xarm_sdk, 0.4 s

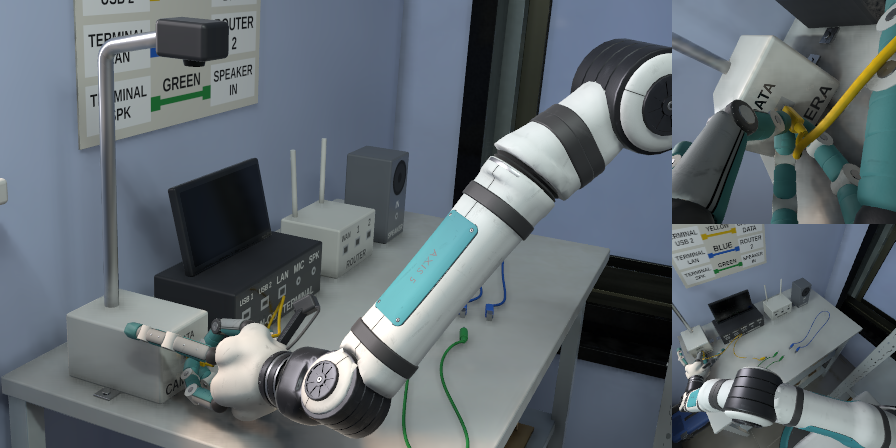R 713 389 899, 93 -27 -23, -12 36 -93, 0, tips 0 -4 142, 100 -32 140, 7 12 147, -3 6 144, -89 -29 145. Camera 129 1144 1376, 45 -84 -30, -87 -49 5
arm.set_servo_cartesian([712.6, 388.8, 898.9, -104.0, 17.3, -110.5])
arm.set_gripper_position(2)
arm.move_thumb(0.0, -3.8, 142.2)
arm.move_index(100.1, -32.5, 139.9)
arm.move_middle(7.0, 11.6, 147.5)
arm.move_ring(-3.3, 6.3, 143.8)
arm.move_little(-89.0, -28.9, 144.7)

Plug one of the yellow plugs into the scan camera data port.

arm.set_servo_cartesian([716.7, 385.0, 902.7, -103.6, 17.5, -110.7])
arm.set_gripper_position(22)
arm.move_thumb(0.0, 11.5, 131.0)
arm.move_index(100.3, -32.6, 139.8)
arm.move_middle(-5.9, -8.4, 133.0)
arm.move_ring(5.2, -6.8, 133.6)
arm.move_little(-89.0, -29.0, 144.6)
